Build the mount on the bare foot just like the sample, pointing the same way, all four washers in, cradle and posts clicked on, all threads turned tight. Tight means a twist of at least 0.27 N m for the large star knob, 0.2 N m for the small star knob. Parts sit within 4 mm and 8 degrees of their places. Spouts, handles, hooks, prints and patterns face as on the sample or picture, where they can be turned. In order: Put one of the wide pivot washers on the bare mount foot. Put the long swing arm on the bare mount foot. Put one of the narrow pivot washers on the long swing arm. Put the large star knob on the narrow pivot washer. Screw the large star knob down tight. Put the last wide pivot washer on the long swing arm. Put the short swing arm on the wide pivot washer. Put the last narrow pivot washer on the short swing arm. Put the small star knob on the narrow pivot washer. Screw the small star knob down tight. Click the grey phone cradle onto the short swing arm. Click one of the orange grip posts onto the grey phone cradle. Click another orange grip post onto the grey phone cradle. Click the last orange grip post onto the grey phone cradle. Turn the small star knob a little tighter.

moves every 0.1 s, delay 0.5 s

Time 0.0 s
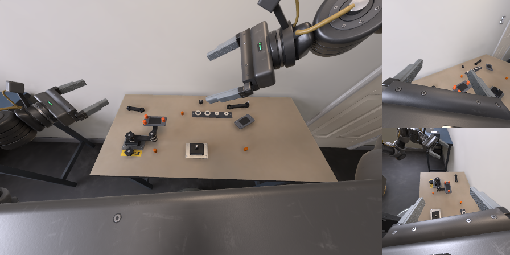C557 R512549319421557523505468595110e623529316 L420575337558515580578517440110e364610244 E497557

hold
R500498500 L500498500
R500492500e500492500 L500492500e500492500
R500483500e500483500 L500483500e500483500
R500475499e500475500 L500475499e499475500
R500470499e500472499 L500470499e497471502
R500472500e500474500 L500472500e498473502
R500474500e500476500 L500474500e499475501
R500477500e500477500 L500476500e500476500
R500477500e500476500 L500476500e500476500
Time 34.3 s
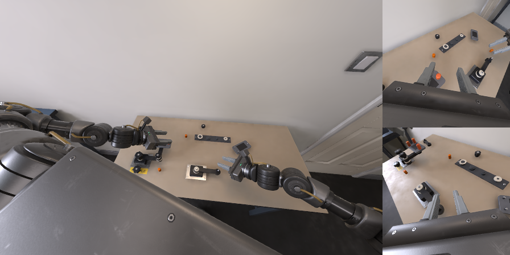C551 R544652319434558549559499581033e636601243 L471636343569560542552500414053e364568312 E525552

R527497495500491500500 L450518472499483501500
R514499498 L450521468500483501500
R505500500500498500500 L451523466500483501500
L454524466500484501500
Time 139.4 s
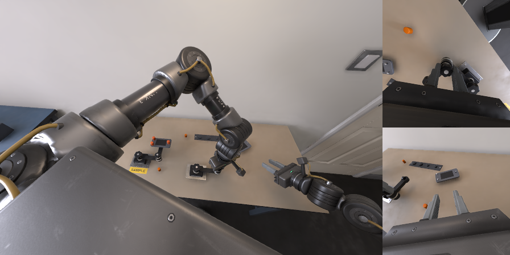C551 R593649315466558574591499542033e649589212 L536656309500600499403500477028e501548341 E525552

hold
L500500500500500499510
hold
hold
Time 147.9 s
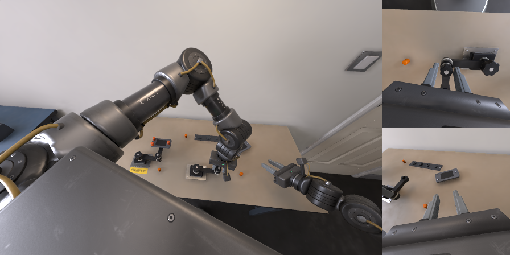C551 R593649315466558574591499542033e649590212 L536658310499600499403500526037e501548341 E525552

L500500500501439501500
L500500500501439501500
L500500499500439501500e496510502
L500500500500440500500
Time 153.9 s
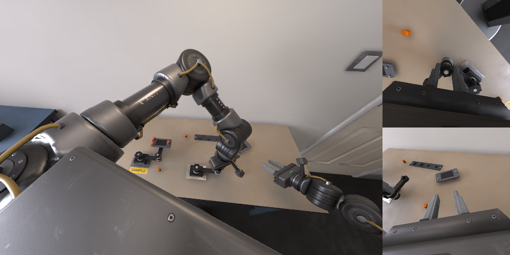C551 R593649315466558574591499542033e649590212 L536658310500600499402499482028e501549342 E525552

hold
hold
L500500500500500500510
hold
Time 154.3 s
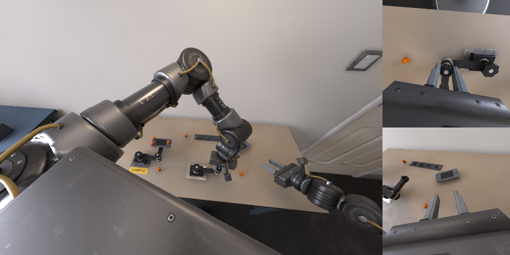C551 R593649315466558574591499542033e649589212 L536657309499600499405500531028e501548341 E525552

hold
hold
hold
hold
L500491501500499499500
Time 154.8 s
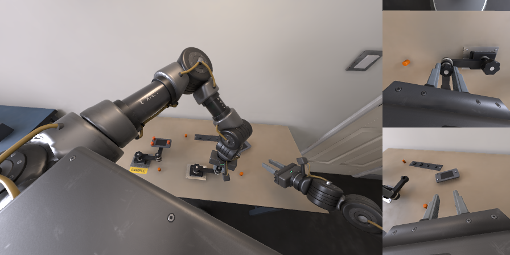C551 R593649315466558574591499542033e649589212 L536657309499600499405500532032e501548341 E525552

L501482502500497499536
L505476505500492496500
L509477507500487494500
L512482511500483493500
L513488511500481493500
L513494512500481492500
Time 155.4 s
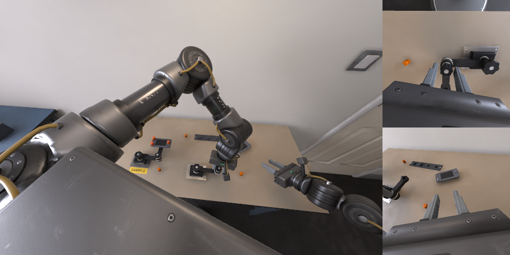C551 R593649315466558574591499542033e649589212 L536655310500600499405500531038e501547341 E525552

L513496511500481492500
L513497512500480492500
L513498512500480492500
L513498512499481491500
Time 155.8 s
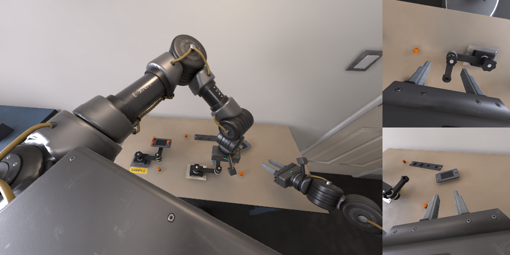C551 R593649315466558574591499542033e649589212 L539648313507600500401507514074e497542344 E525552

L513499512499481491500
L513499512499481491500
L513500511498481491500
L514500512498481491500
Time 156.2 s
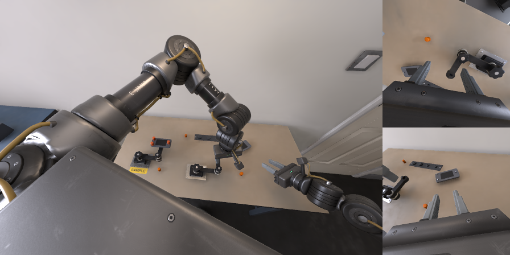C551 R593649315466558574591499542033e649589212 L544646317517598503402517489074e493543346 E525552

L513501512498481491500
L513501512497482491500
L512502512497482490500
L513502512496482490500
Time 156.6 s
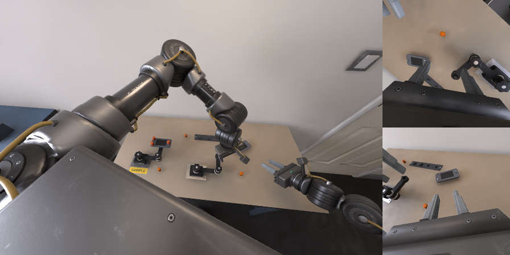C551 R593649315466558574591499542033e649589212 L550646322528596508412529462074e489546349 E525552

L513503511496482490500
L513503512496482490500
L512504512495483489500
L513503512495483489500
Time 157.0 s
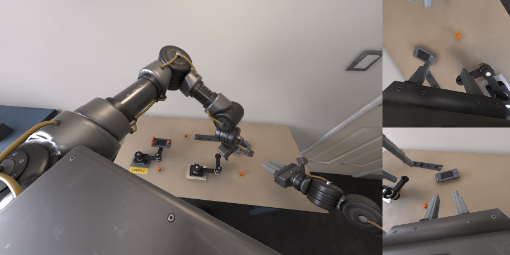C551 R593649315466558574591499542033e649589212 L554646326536593512426536443074e487550350 E525552

L512504512495483489500
L512505512494483489500
L512506512494483489500
L513506511493484488500
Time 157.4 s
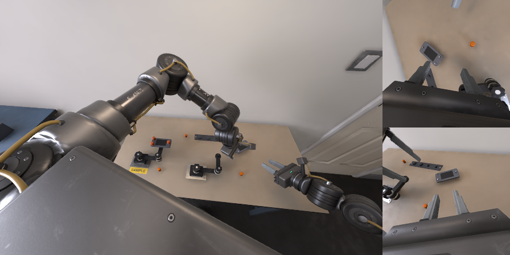C551 R593649315466558574591499542033e649589212 L560647331544588516447541426074e484556351 E525552

L513506511493484488500
L513507512493485488500e492520499
L513507512493485488500
L513508511492485488500
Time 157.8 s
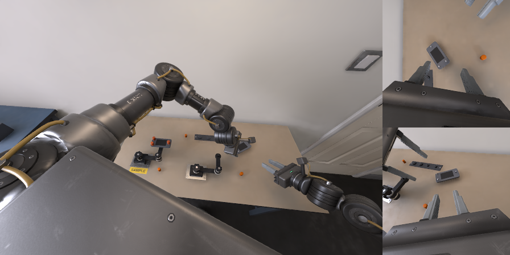C551 R593649315466558574591499542033e649589212 L565649336553582521474540412074e479565352 E525552

L513508512492485487500
L512509511492486487500
L511509512492486487500
L512509512492486487500
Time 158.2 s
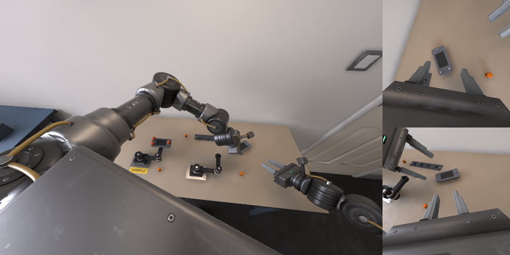C551 R593648315466558574591499542033e649589212 L570651340560575526499533406074e476572352 E525552

L512509512491486487500
L512510511491487487500
L511511511492487487500
L508514508495490490500
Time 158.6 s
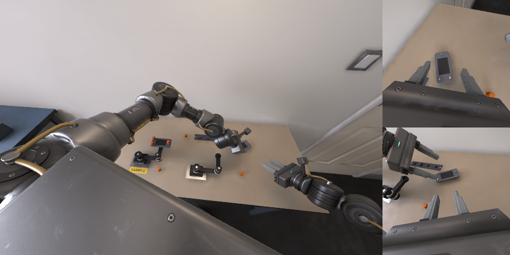C551 R593648315466558574591499542033e649589212 L575655345567568530522521405074e473582350 E525552

L505516505497494494500
L502511502
hold
hold
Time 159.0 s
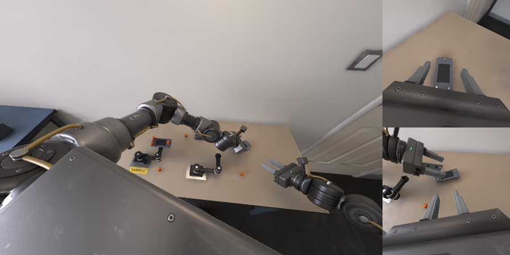C551 R593648315466558574591499542033e649589212 L579659349572560535541504409074e472591346 E525552

hold
L500506500
L501512500
L501517499500499500500
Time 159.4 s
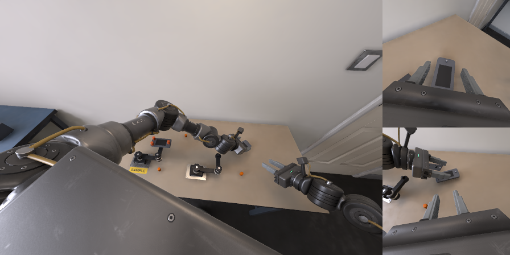C551 R593648315466558574591499542033e649589212 L581663351573557537546500411074e473595343 E525552

L501516499
L500514499
L499511500
hold
hold
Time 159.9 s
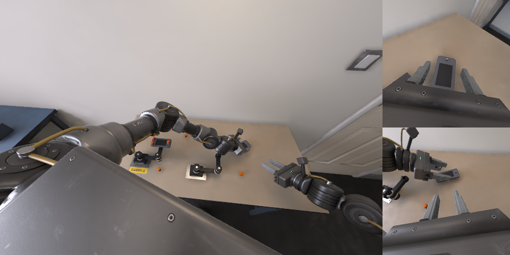C551 R593648315466558574591499542033e649589212 L581666351573557537546500411074e473597343 E525552

hold
L500500500500500500471
hold
hold
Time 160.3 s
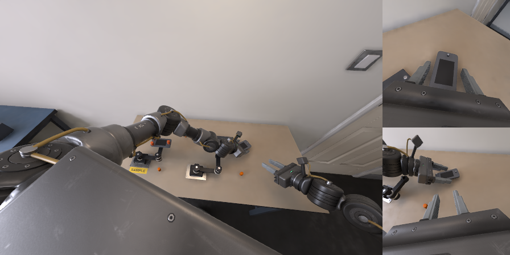C551 R593648315466558574591499542033e649589212 L581671351573557538547500411074e475600340 E525552

hold
hold
hold
hold
hold
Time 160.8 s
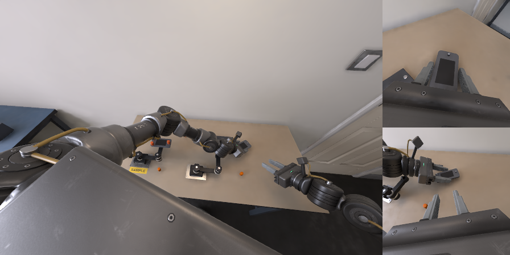C551 R593648315466558574591499542033e649589212 L581671351573557538547500412056e475600340 E525552

L499491499500501500500
L496481497500502500500
L486470493500506500500
L475465487500511500500
L465462481500516500500
L459463478500518500500
L455468476500520500500
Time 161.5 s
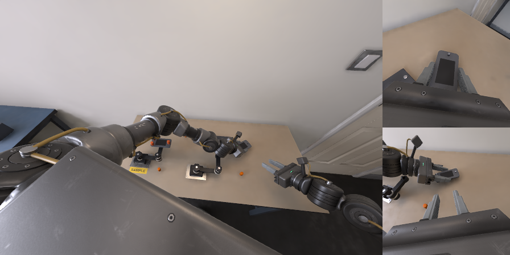C551 R593648315466558574591499542033e649589212 L581668350573557537546500411055e473598341 E525552

L453474474499521500500e452470516
L451483473499521500500e453474511
L451490473499521500500
L455499476500519500500
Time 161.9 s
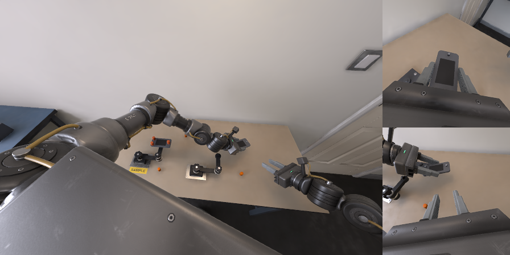C551 R593648315466558574591499542033e649589212 L569654344578557524530500404055e459588351 E525552

L462504480500516500500
L476510487500511500500
L488514493
L496511498
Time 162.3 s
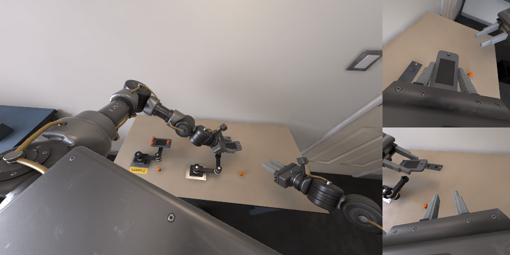C551 R593649315466558574591499542033e649589212 L553647336582557506507500400055e446580355 E525552

L499506499
hold
hold
hold
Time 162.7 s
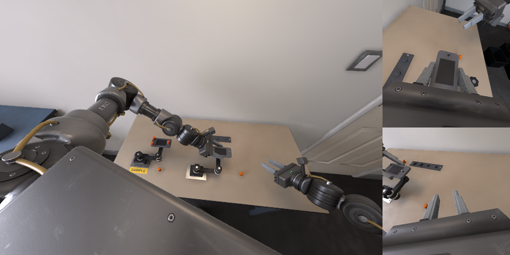C551 R593649315466558574591499542033e649589212 L541649329581557490488500401055e433578355 E525552

L500501500
L499503500500500501500
L499505500
L499506500
L500506500
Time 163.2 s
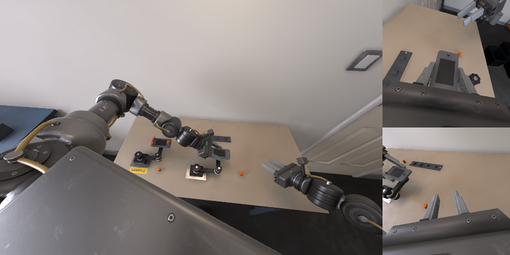C551 R593649315466558574591499542033e649589212 L540652328581557490488500401055e433579354 E525552

L500506500
L500506499
L500506499
L500506500
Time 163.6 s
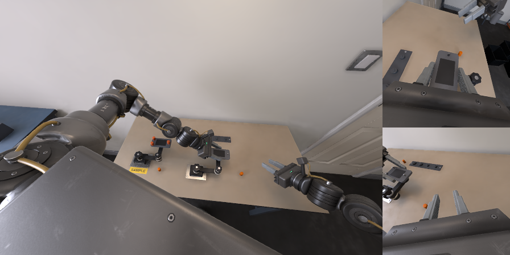C551 R593649315466558574591499542033e649589212 L540653328581558490488500401055e433580354 E525552

L499507500500500501500
L499509500
L498511500
L498511500
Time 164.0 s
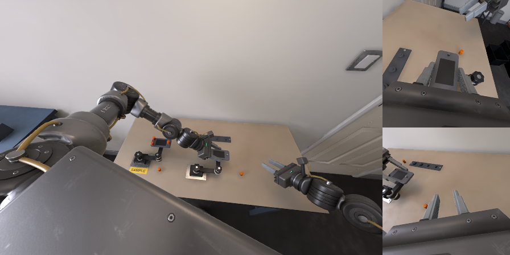C551 R593649315466558574591499542033e649589212 L540655328581558490488500401055e433582354 E525552

hold
hold
L498507500
L499503500
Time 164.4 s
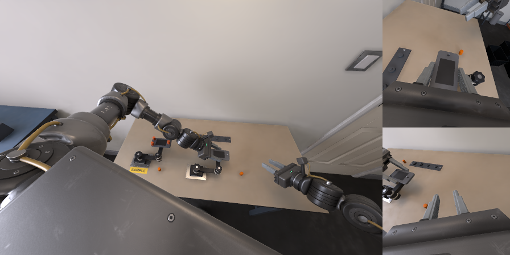C551 R593649315466558574591499542033e649589213 L541656329581557489488499401055e433582354 E525552

L499500500501500501500
L499497500
L499497500
L499497500
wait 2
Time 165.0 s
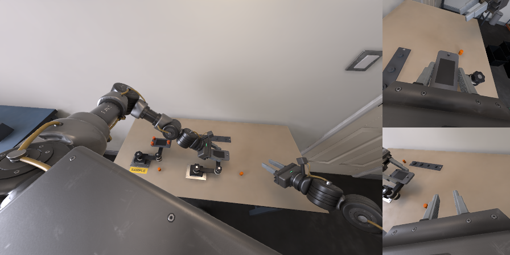C551 R593649315466558574591499542033e649589212 L540656329581557490488499401055e433582354 E525552

L500500500500500500500
hold
hold
hold
hold
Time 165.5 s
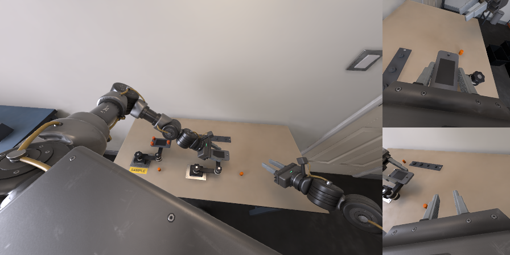C551 R593649315466558574591499542033e649589212 L540655328581557490488500401055e433582353 E525552

hold
hold
hold
L500500500500500500512
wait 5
L499489500
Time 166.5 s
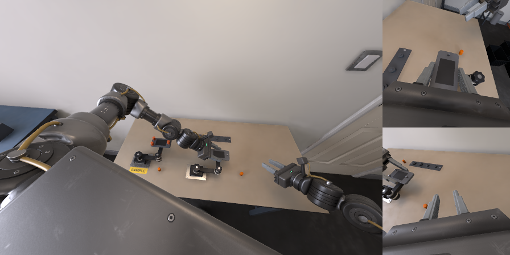C551 R593649315466558574591499542033e649589212 L540655328581557490488500401055e433582353 E525552

L497478503500500501461
L490471513
L482473524500499501500
L473481536500498501500
L466489544499497501500
L460499547500497501500e464483494
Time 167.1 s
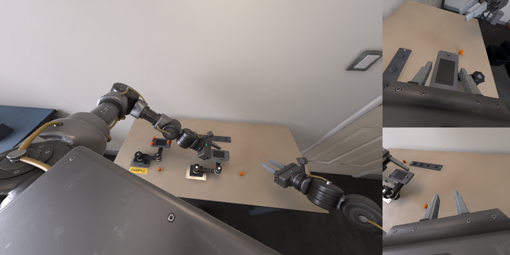C551 R593649315466558574591499542033e649589212 L540653328581557490488500401067e432580354 E525552

L457504547500497501500e466487492
L455511543500497501500e470492491
L454516541500497501500
L454522537500497501500
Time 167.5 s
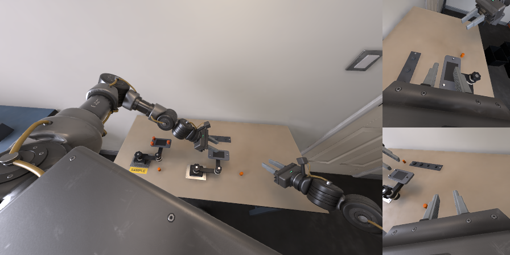C551 R593649315466558574591499542033e649589212 L534644336581559491489500401030e425572355 E525552

L455526533
L457528529500498501500
L462528524500498501500
L475525516500498501500
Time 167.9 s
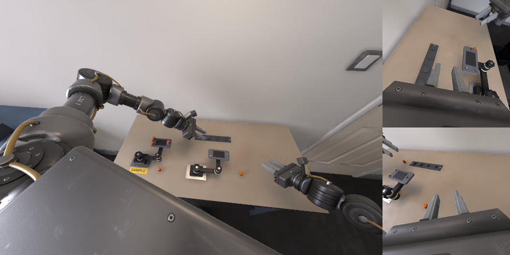C551 R593649315466558574591499542033e649589212 L516646356580560495494500400028e409567351 E525552

L487522508
L496514502
hold
hold
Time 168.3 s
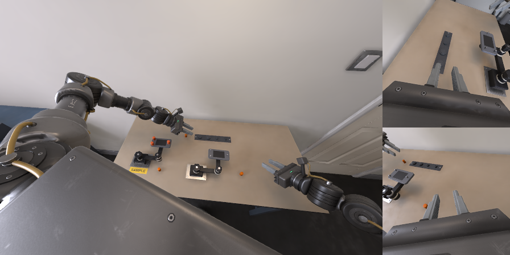C551 R593649315466558574591499542033e649589212 L502655367580560497496500400028e404569348 E525552

hold
hold
L501506501
L501513501
